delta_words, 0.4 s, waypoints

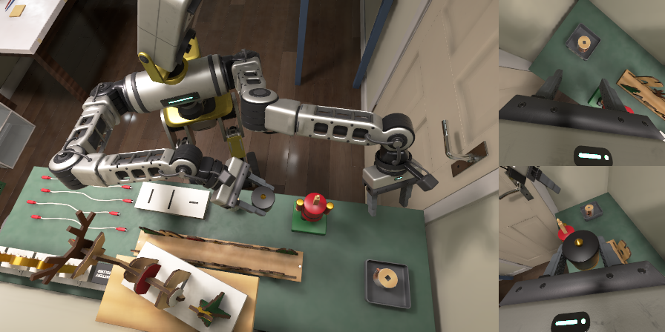R -28 649 202, 79 55 -28, -33 0 -94, 56. L 270 680 187, 13 87 -48, -96 0 -27, 70. Base. Camera 941, -9 91 41, 100 10 0

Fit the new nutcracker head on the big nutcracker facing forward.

R away 1 tipaway 0 close 14 L left 2 near 1 tipaway 0 B462502437
